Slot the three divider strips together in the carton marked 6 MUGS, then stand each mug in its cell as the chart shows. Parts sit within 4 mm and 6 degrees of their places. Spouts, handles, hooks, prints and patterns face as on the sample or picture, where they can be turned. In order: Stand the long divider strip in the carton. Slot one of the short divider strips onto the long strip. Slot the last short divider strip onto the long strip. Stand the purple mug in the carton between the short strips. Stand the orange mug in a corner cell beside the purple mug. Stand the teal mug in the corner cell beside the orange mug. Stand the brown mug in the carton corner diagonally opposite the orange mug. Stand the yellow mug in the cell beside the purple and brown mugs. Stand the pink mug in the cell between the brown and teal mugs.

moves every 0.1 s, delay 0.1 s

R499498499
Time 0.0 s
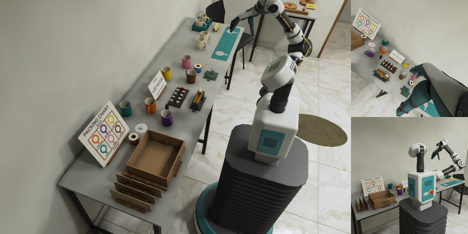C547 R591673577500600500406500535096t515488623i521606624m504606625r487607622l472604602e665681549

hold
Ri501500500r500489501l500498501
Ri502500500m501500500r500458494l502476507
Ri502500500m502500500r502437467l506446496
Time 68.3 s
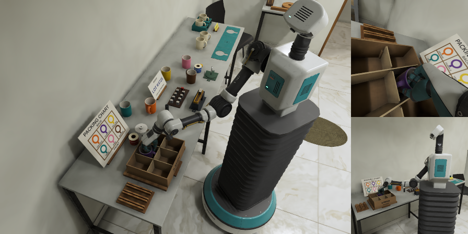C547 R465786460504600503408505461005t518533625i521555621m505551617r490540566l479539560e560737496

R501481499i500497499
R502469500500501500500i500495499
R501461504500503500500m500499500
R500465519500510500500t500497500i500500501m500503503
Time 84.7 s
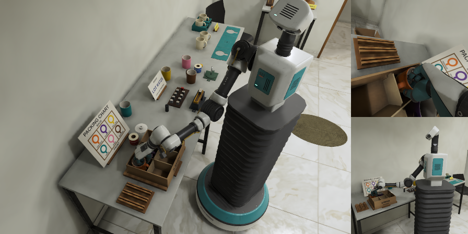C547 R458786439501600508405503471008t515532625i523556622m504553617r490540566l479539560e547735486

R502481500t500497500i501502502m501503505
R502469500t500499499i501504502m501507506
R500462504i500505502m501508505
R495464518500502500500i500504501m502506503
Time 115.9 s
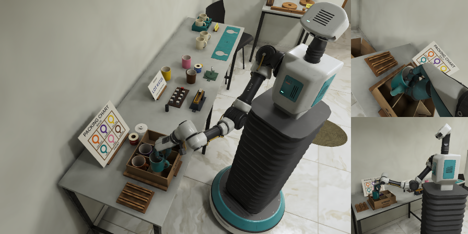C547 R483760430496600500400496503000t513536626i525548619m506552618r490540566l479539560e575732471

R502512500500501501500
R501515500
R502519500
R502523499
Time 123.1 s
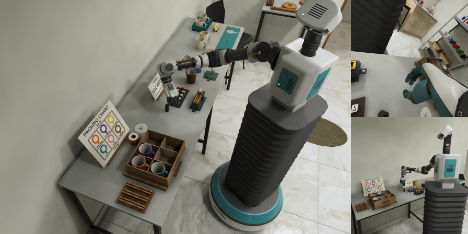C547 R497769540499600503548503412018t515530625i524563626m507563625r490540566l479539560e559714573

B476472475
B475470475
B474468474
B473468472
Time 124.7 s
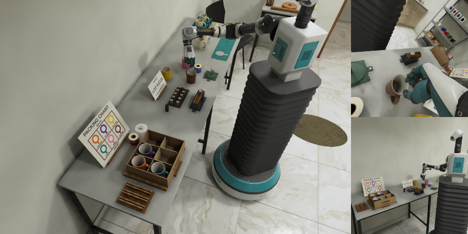C547 R528769638499600503521503402018t515530625i524563626m507563625r490540566l479539560e598714653

B497496497
hold
hold
hold
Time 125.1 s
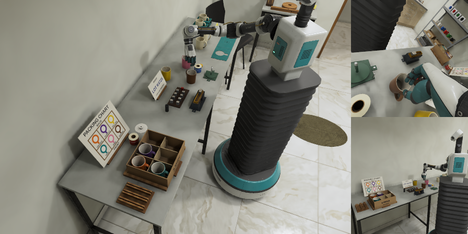C547 R530769641499600503521503402018t515530625i524563626m507563625r490540566l479539560e600714657

hold
hold
R501504499t500496500i500504500m500504500
R501509498
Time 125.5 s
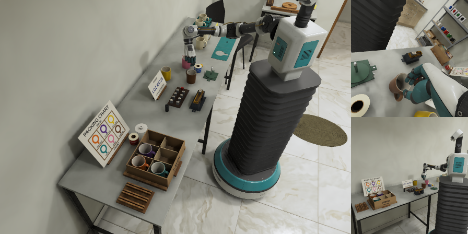C547 R529769641499600503521503402019t515530625i524563626m507563625r490540566l479539560e600714656

R502515497t500497500
R502518497
R502516498
R502511498
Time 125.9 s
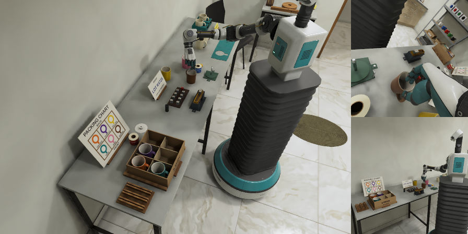C547 R530776640500600503521503402026t515526625i524567626m507567625r490540566l479539560e600717654

hold
R501500499
hold
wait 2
R501501499
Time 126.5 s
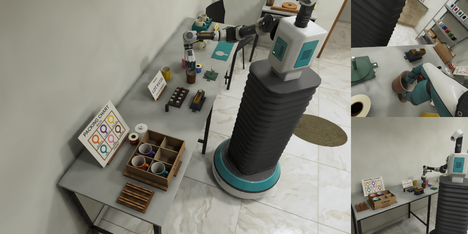C547 R530778640499600503521503402026t515526625i524567626m507567625r490540566l479539560e599719652

R501503499
R501504499
R501504499
R501504499
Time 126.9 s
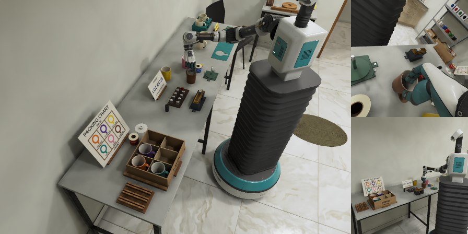C547 R530780640499600503521503402026t515526625i524567626m507567625r490540566l479539560e599720651

R501504499
R501504499
R501504499
R501504499
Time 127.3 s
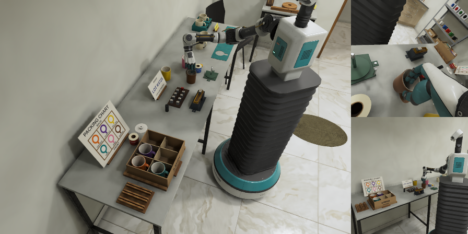C547 R530783640499600503521503402026t515526625i524567626m507567625r490540566l479539560e599721650

R501504499
R501503499
R501503499
hold
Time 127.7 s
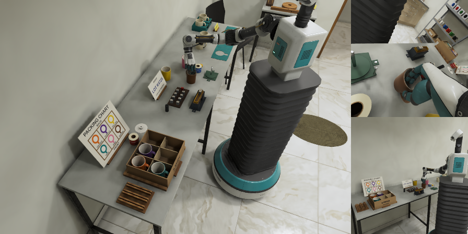C547 R530785640499600503521503402026t515526625i524567626m507567625r490540566l479539560e598722648

hold
hold
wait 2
Rt502517498i498492500m497490499
Rt502517499i497484495m498484493
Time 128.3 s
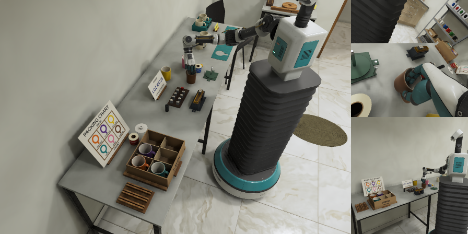C547 R530785640499600503521503402025t515527625i524567626m507567625r490540566l479539560e598722648

Ri498484495m499485493
Rt501514497i499484493m500485491
Rt501517495i499485492m500486490
Rt501522492i498485492m501487490
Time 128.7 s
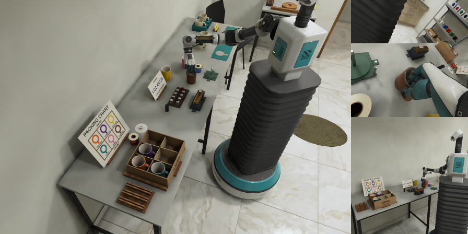C547 R530785640499600503521503402001t517537625i522553622m504551619r490540566l479539560e598722648

Rt501527489i498486492m501487490
Rt500529487i499487493m500488491
Rt500530486m500489492
R501498499t499533484
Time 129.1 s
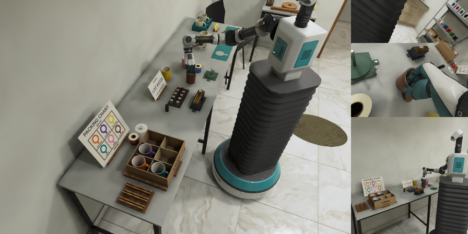C547 R530786640500600503521504402000t517537625i522552622m505549618r490540566l479539560e598722648

hold
hold
R501490499
R501480499
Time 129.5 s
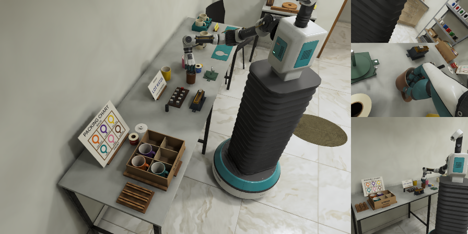C547 R530785640499600503521503402000t517537625i522552622m505550618r490540566l479539560e598722648

R501466500
R502456500
R501447498500501500500
R500447496500504500500
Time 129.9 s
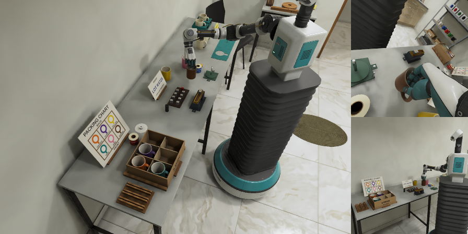C547 R530771640499600504521504402000t517537625i522552622m505550618r490540566l479539560e600717654

R495458488500512500500
R491472479500522500500
R489486473499528500500
R488494472500529500500
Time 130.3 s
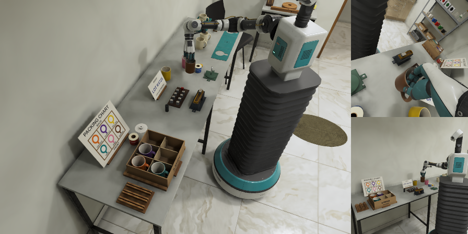C547 R527757634500600505499505400000t517537625i522552622m505550618r490540566l479539560e602706662

R487498472500530500500
R487499471500530500500
R488498472500530500500
R487498472500530500500
